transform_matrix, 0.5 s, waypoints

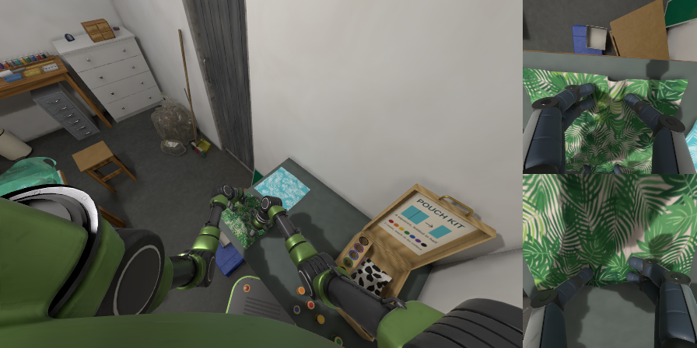R 403 89 17, 1 0 -100, 80 -60 1, 49, tips 0 -33 146, 12 34 147, -12 30 147. L 520 244 18, 0 1 -100, 80 -60 -1, 43, tips 0 30 146, 12 -30 147, -12 -30 147. Base. Camera 104 16 976, 56 12 -82, 22 -98 0
right matrix: 0.599 0.801 0.009 0.403 0.801 -0.599 0.001 0.089 0.006 0.007 -1.000 0.017; gripper: 0.049; thumb: 0.000 -0.033 0.146; index: 0.012 0.034 0.147; middle: -0.012 0.030 0.147
left matrix: 0.598 0.801 -0.002 0.520 0.801 -0.598 0.007 0.244 0.004 -0.006 -1.000 0.018; gripper: 0.043; thumb: 0.000 0.030 0.146; index: 0.012 -0.030 0.147; middle: -0.012 -0.030 0.147
base: 0.000 0.000 0.000

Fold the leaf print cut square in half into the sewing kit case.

right matrix: 0.598 0.802 0.005 0.402 0.802 -0.598 -0.001 0.089 0.002 0.005 -1.000 0.015; gripper: 0.034; thumb: 0.000 -0.031 0.145; index: 0.012 0.029 0.147
left matrix: 0.598 0.801 -0.010 0.518 0.802 -0.598 0.010 0.245 0.003 -0.014 -1.000 0.015; gripper: 0.042; thumb: 0.000 0.030 0.145
